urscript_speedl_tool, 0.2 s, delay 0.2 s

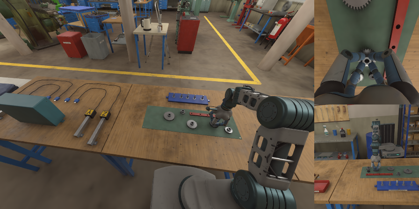R 414 663 435, 0 100 -1, 79 0 61, 19, tips 0 -19 157, 20 0 156, 0 19 157, -18 0 157. Base. Camera 697, 0 74 67, 100 0 0

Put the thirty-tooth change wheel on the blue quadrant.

speedl(in_tool([0.141, -0.017, -0.119, 0.00, 0.00, 0.00]), a=5)
rq_move(249)
set_thumb([0.000, 0.018, -0.014])
set_index([-0.024, 0.000, -0.022])
set_middle([0.000, -0.030, -0.025])
set_ring([0.023, 0.000, -0.022])
set_base([0.000, 0.000, 0.00])
